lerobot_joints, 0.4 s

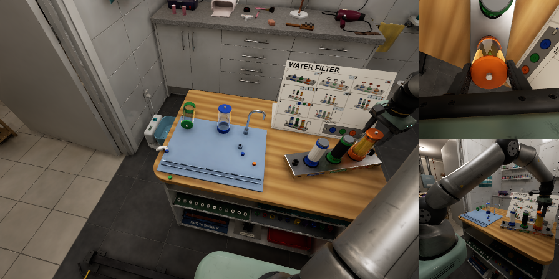R joints 37 48 16 67 -13 67 38, 612 -303 152, 0 0 -100, 85 52 0, 56. Torso joints 506. Base. Camera 7 167 713, 63 14 -77, 22 -98 0
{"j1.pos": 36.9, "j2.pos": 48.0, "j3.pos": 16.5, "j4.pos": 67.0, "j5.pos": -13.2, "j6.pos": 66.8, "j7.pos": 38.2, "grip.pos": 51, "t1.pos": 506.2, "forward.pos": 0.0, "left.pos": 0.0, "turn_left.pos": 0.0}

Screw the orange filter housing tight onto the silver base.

{"j1.pos": 30.7, "j2.pos": 47.2, "j3.pos": 4.9, "j4.pos": 66.9, "j5.pos": -3.8, "j6.pos": 66.1, "j7.pos": 83.8, "grip.pos": 43, "t1.pos": 506.6, "forward.pos": 0.0, "left.pos": -0.3, "turn_left.pos": 0.0}
